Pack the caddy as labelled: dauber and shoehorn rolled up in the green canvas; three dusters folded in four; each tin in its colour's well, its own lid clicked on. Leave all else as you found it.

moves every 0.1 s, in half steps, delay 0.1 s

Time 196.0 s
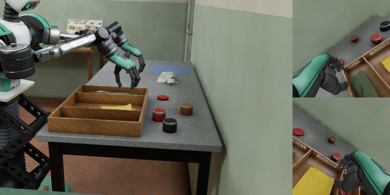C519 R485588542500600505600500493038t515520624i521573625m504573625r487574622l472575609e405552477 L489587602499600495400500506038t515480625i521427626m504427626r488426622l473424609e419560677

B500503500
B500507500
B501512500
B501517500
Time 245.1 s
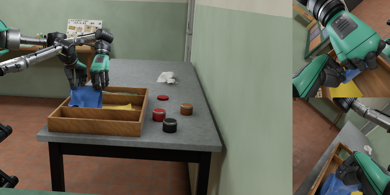C519 R427597556501600509508491599000t514539624i523550626m503549625r487547622l472549609e387559456 L453596554501599511508489599000t515460624i521447626m504450625r487454622l472451610e391559621

R502530530506500498500 L502532530506500501500
R502530530506500498500 L502532530506500501500
R502532530506500498500e504514519 L502532530506500498500
R504532529504500499500 L504530529506500498500
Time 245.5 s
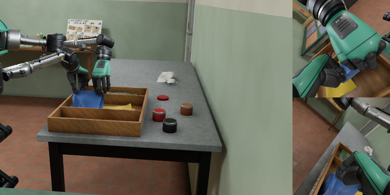C519 R428603563501599513509487599000t514539624i523550625m503549625r487547622l472549609e388563460 L453603561501599515508485598000t515460624i521447626m504450625r487454622l472451610e390562624

R502526523504500499500 L502524523504500499500
R500518517504500499500 L502516516503500500500
L500508507
L500502503
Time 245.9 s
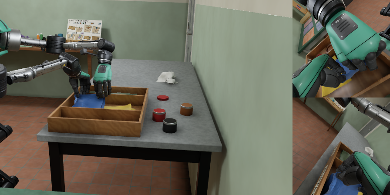C519 R428609568501599516508484598000t514539624i523550625m503549625r487547622l472549609e388565463 L454608565501598518508482598000t515460624i521447626m504450625r487454622l472451610e389563625

hold
R500500500
R498502501 L500502500
R499510506 L501512504502500499500
R501520512503500500500 L500520510504500499500
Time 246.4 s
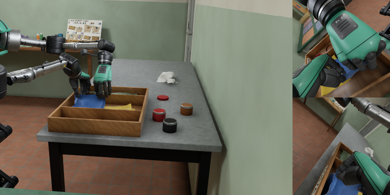C519 R428609568502599516508484598000t514539624i523550625m503549625r487547622l472549609e388566463 L454608565501598518508482598000t515460624i521447626m504450625r487454622l472451610e389563625

R502526513 L500526514
R501526512503502500500 L502524513502500499500
R500516507 L501514509502500499500
R500504503502500499500 L500504503
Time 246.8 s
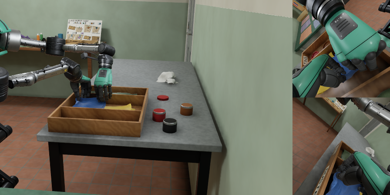C519 R429614570501598517509483598000t514539624i523550625m503549625r487547622l472549609e388569465 L454614568502598520508480598000t515460624i521447626m504450625r487454622l472451610e388565626

hold
hold
Rr501500500 Lr500499500
Rt504523489i497489494m501497497r500505500l499504501 Lt503476489i499515494m500503497r500495500l499496500
Rt502505497i499503499m501507500r500512500l499510501 Lt501495497i500500498m500493499r500491500l499490500
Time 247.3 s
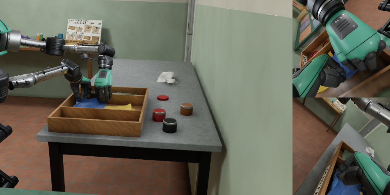C519 R429614570502598518509482598000t514539624i522550625m503549625r487547622l472549609e388569465 L454614568502598521508479598000t515460624i521447626m504450625r487453622l472451610e388565626

Rt501492500i499512501m501511500r500516500l500516501 Lt500509499i499490499m500486500r499485500l500485500
Rt502488501i500512500m501513501l501514500 Lt500512501i499488500m500487501r501489500
Rt501486501i500512499m501511500r500508500l501507499 Lt501513501i499490499m500491501r501492500
Rt500494500i500505499m500505500r500503500l501503499 Lt500506500i500496499m500497500r501495500l500496500
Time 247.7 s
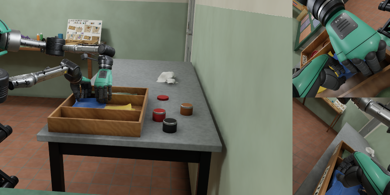C519 R429614570502598518509482598015t515532624i521561626m504562625r487563622l472565610e388569465 L454614568502598521508479597016t515468624i521437626m504437625r487439622l472436610e388565626

Rt500499500m500501500 Lt500501500i500500499r500497500
Li500501500
hold
hold
hold
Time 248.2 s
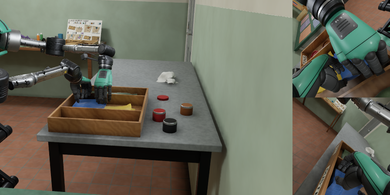C519 R429614570502598518509482598021t515529624i521565625m504564625r487565622l473567609e388569465 L454614568502598521508479597021t515471624i521435625m504435625r488435622l472433610e388565626

R499486498 L499486496
R499472496 L498472494e504484499
R500454493498500501500 L497454492498500501500e504476499
R497442492496500501500 L498440494496500501500
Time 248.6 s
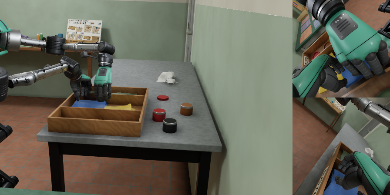C519 R429609570501598518509482598021t515529624i521565625m504564625r487565622l473567609e388566464 L454608567502598520508480598021t515471624i521435625m504435625r488435622l472433610e389562626

R497434495493500500500 L499434496491500501500
R496436498488500501500e511452509 L502434499488500501500
R498436501487500502500e510448515 L503434500488500501500
R497438502488500501500 L503436500490500503500
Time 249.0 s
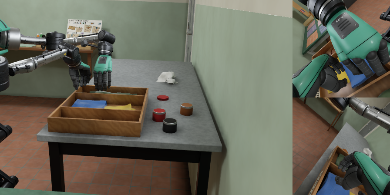C519 R428594569501600509509490599021t515529624i521565625m504564625r487565622l473567609e390557466 L454593566501599512508488599021t515471624i521435625m504435625r488435622l472433610e389558626

R496448501491500501500 L503448500491500501500
R497462500493500500500 L502464499
R500478500 L500480500497500500500
R500492500
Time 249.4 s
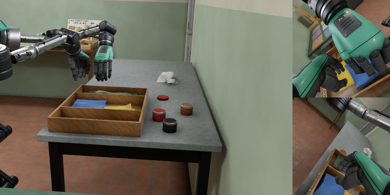C519 R428587569501600506509494599021t515529624i521565625m504564625r487565622l473567609e391551468 L455586566501600508508492599021t515471624i521435625m504435625r488435622l472433610e389556626

hold
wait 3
L499500498
R499500498
hold
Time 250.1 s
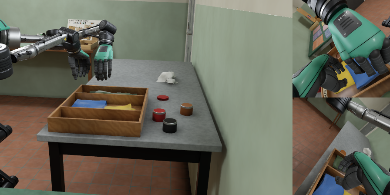C519 R428587569500600506509494599021t515529624i521565625m504564625r487565622l473567609e391551468 L455586566501600508508492599021t515471624i521435625m504435625r488435622l472433610e389556626

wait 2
B500501500
B501505500
B503511500
B505518500
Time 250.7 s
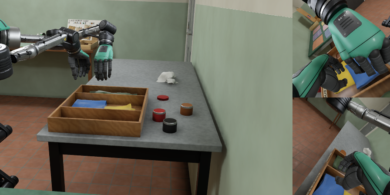C519 R428587569501600506509494599021t515529624i521565625m504564625r487565622l473567609e392551470 L455586567501600509508491599021t515471624i521435625m504435625r488435622l472433610e390556628

R502502506 B507524499
B508529499
B510534499
B511539499
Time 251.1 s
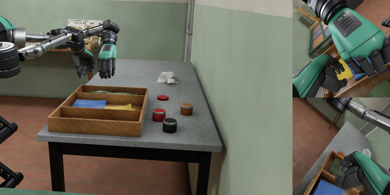C519 R432587580501600506509494599021t515529624i521565625m504564625r487565622l473567609e396551481 L459586578501600508509492599021t515471624i521435625m504435625r488435622l472433610e394556640

B512545499
B514549499
B515554499
B516557499
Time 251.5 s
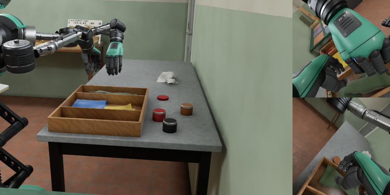C519 R440587602501600506509494599021t515529624i521565625m504564625r487565622l473567609e403551501 L467586599501600508509492599021t515471624i521435625m504435625r488435622l472433610e402556660

B517561499
B518564499
B518567499
B519568499
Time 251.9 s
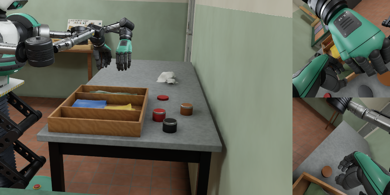C519 R448587624501600506510494599021t515529624i521565625m504564625r487565622l473567609e412551528 L475586622501600508509492599021t515471624i521435625m504435625r488435622l472433610e411556686

B520570499
B520571499
B520572498
B520572498
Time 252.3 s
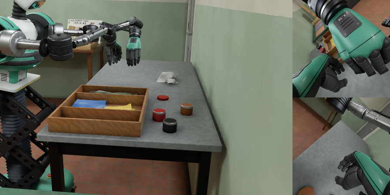C519 R460587657501600506510494599021t515529624i521565625m504564625r487565622l473567609e422551557 L487586655501600508510492599021t515471624i521435625m504435625r488435622l472433610e422556715

B520572499
B520571499
B520569499
B519567498
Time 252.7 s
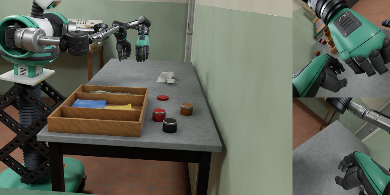C519 R470587683501600506510494599021t515529624i521565625m504564625r487565622l473567609e433551586 L497586681501600508510492599021t515471624i521435625m504435625r488435622l472433610e434556745

B518565499
B517562499
B516558499
B515555499
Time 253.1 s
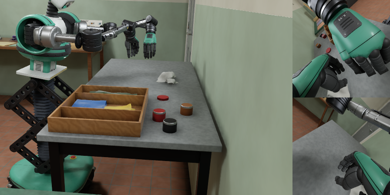C519 R481587713501600505511495599021t515529624i521565625m504564625r487565622l473567609e442551612 L508586710501600508510492599021t515471624i521435625m504435625r488435622l472433610e444556771

B514551499
B513546499
B512541499
B510536499
